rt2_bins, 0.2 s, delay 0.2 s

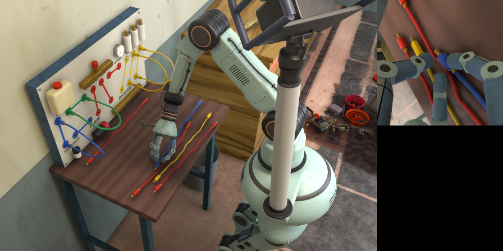R 385 137 875, -9 70 -71, 8 -71 -70, 20, tips 0 -18 146, 15 9 146, -16 9 147. Base. Camera -132 911 1948, 32 -64 -70, -89 -45 1

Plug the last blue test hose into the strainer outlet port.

0 132 126 124 128 128 128 219 128 128 128 128 128 128 128 128 128 128 128 128
